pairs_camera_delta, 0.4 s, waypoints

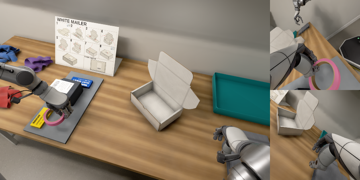R 319 209 627, -1 59 81, 21 -79 58, 40, tips 14 23 134, 25 79 135, 7 78 135, -11 43 71. L -327 113 757, -3 66 75, -97 -19 13, 4, tips 17 -40 132, 24 -63 133, 6 -57 135, -11 -47 60. Base. Camera 754, 3 -65 -76

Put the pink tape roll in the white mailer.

R: position x=+1 y=+0 z=+0 grip=-1 thumb thumb_x=+0 thumb_y=+0 thumb_z=+0 index index_x=+0 index_y=+0 index_z=+0 middle middle_x=+0 middle_y=+0 middle_z=+0 ring ring_x=+0 ring_y=+0 ring_z=+0 | L: position x=+83 y=-23 z=+2 rotation rx=-0.1 ry=+1.5 rz=+1.7 grip=-4 thumb thumb_x=+1 thumb_y=-29 thumb_z=-15 index index_x=-1 index_y=+13 index_z=-5 middle middle_x=-1 middle_y=+20 middle_z=-11 ring ring_x=+0 ring_y=+0 ring_z=+0 | base forward=+0 left=+0 turn_left=+0.0
